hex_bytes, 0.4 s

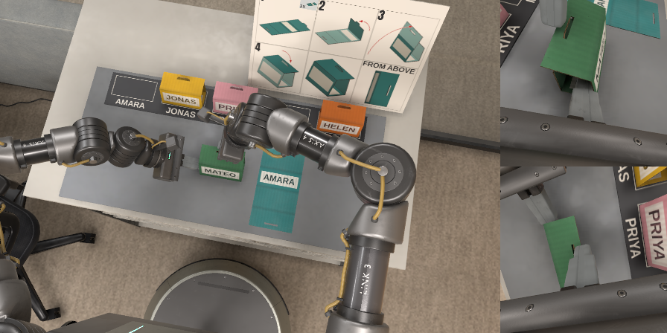R -81 1019 292, -33 94 6, 19 0 98, 0. L -138 1078 256, 77 63 -6, -13 6 -99, 0. Base. Camera 1879, -1 97 23, 100 1 0

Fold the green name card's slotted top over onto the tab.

7D7802881800800800FFF7F87FF7F78138037FBFFF800800800
